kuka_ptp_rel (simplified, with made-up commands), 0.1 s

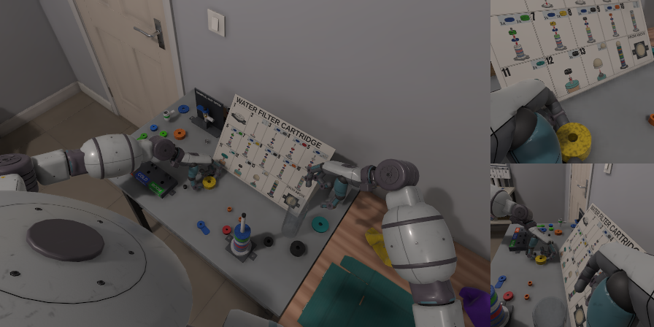R joints 51 56 -23 106 96 -77 -6, 613 -262 245, -32 32 -89, 71 70 0, 38, tips 22 18 143, 22 98 144, 9 54 93. L joints 73 50 -79 91 97 -35 -4, 678 137 3, -27 -38 -89, -82 57 0, 28, tips 24 -25 134, 25 -91 135, 9 -54 87. Torso joints 501. Base. Camera 69 -169 1063, 57 15 -81, 31 -95 4

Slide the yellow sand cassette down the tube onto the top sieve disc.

R: PTP_REL {A1 -0.22, A2 -0.03, A3 -0.06, A4 -0.09, A5 -0.03, A6 0.08, A7 -0.12}
R: GRIP(37.5)
L: PTP_REL {A1 0.85, A2 0.39, A3 -0.88, A4 0.97, A5 -0.28, A6 0.21, A7 1.20}
L: GRIP(12.7)
L: SET_middle({middle_x 0.0, middle_y 0.1, middle_z -2.0})
SET_torso({t1 1.2})
